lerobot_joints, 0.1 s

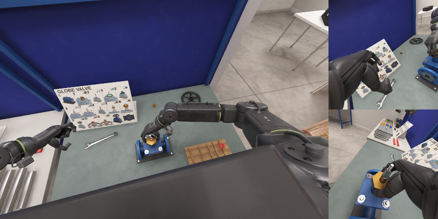R joints 43 36 -82 107 74 -49 -9, 322 4 186, -34 6 -94, 25 97 -3, 44, tips 13 11 104, 21 67 105, 5 68 105, -8 34 49, -18 34 44. L joints -58 68 37 127 94 -35 -6, 358 303 321, 0 -40 -92, -93 33 -14, 25, tips 13 -13 90, 13 -66 91, 6 -36 62, -8 -33 56, -18 -33 50. Torso joints 940. Base. Head -13 58. Camera 119 -14 796, 51 -12 -85, -23 -97 0
{"right_j1.pos": 43.4, "right_j2.pos": 36.1, "right_j3.pos": -81.7, "right_j4.pos": 106.8, "right_j5.pos": 73.9, "right_j6.pos": -48.6, "right_j7.pos": -8.9, "right_grip.pos": 55, "right_thumb_x.pos": 12.5, "right_thumb_y.pos": 11.0, "right_thumb_z.pos": 104.2, "right_index_x.pos": 20.9, "right_index_y.pos": 67.2, "right_index_z.pos": 105.3, "right_middle_x.pos": 5.5, "right_middle_y.pos": 68.3, "right_middle_z.pos": 105.5, "right_ring_x.pos": -8.4, "right_ring_y.pos": 34.3, "right_ring_z.pos": 48.7, "right_little_x.pos": -18.1, "right_little_y.pos": 33.8, "right_little_z.pos": 44.0, "left_j1.pos": -57.6, "left_j2.pos": 67.9, "left_j3.pos": 36.9, "left_j4.pos": 127.5, "left_j5.pos": 93.5, "left_j6.pos": -34.9, "left_j7.pos": -6.4, "left_grip.pos": 32, "left_thumb_x.pos": 13.3, "left_thumb_y.pos": -13.0, "left_thumb_z.pos": 90.1, "left_index_x.pos": 13.2, "left_index_y.pos": -66.1, "left_index_z.pos": 91.1, "left_middle_x.pos": 5.6, "left_middle_y.pos": -36.1, "left_middle_z.pos": 62.5, "left_ring_x.pos": -8.1, "left_ring_y.pos": -33.4, "left_ring_z.pos": 55.7, "left_little_x.pos": -17.5, "left_little_y.pos": -33.1, "left_little_z.pos": 49.8, "t1.pos": 940.5, "forward.pos": 0.0, "left.pos": 0.0, "turn_left.pos": 0.0, "pan.pos": -13.2, "tilt.pos": 58.1}

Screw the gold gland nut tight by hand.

{"right_j1.pos": 26.0, "right_j2.pos": 39.6, "right_j3.pos": -71.7, "right_j4.pos": 119.6, "right_j5.pos": 31.4, "right_j6.pos": -49.0, "right_j7.pos": 40.3, "right_grip.pos": 36, "right_thumb_x.pos": 13.5, "right_thumb_y.pos": 26.9, "right_thumb_z.pos": 101.6, "right_index_x.pos": 19.6, "right_index_y.pos": 60.1, "right_index_z.pos": 104.4, "right_middle_x.pos": 5.0, "right_middle_y.pos": 60.1, "right_middle_z.pos": 104.1, "right_ring_x.pos": -8.4, "right_ring_y.pos": 35.1, "right_ring_z.pos": 46.9, "right_little_x.pos": -17.8, "right_little_y.pos": 33.9, "right_little_z.pos": 43.8, "left_j1.pos": -57.5, "left_j2.pos": 68.0, "left_j3.pos": 36.9, "left_j4.pos": 127.4, "left_j5.pos": 93.5, "left_j6.pos": -34.9, "left_j7.pos": -6.4, "left_grip.pos": 32, "left_thumb_x.pos": 13.2, "left_thumb_y.pos": -13.0, "left_thumb_z.pos": 90.0, "left_index_x.pos": 12.8, "left_index_y.pos": -66.5, "left_index_z.pos": 91.5, "left_middle_x.pos": 5.5, "left_middle_y.pos": -36.1, "left_middle_z.pos": 62.1, "left_ring_x.pos": -8.2, "left_ring_y.pos": -33.3, "left_ring_z.pos": 55.6, "left_little_x.pos": -18.1, "left_little_y.pos": -33.2, "left_little_z.pos": 49.2, "t1.pos": 940.3, "forward.pos": 0.0, "left.pos": 0.2, "turn_left.pos": 0.0, "pan.pos": -13.2, "tilt.pos": 58.0}
